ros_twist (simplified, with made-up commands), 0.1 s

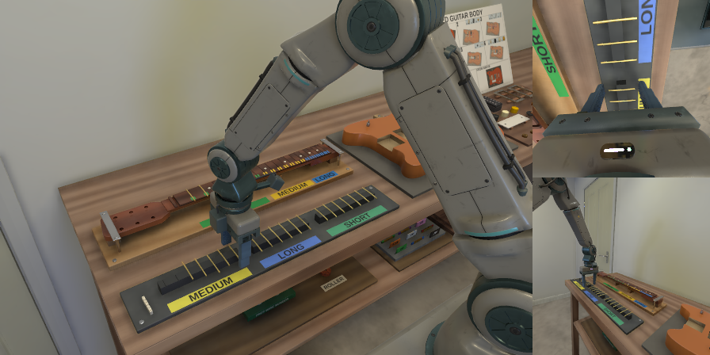R 491 177 22, 1 0 -100, -100 0 -1, 61. Base. Camera -46 468 650, 67 -45 -59, -54 -84 3

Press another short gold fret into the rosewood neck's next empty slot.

twist: {linear: {x: 0.000, y: 0.000, z: 0.000}, angular: {x: 0.00, y: 0.00, z: 0.00}}
gripper: {position: 0.006}
cmd_vel: {linear: {x: 0.000, y: 0.000}, angular: {z: 0.00}}
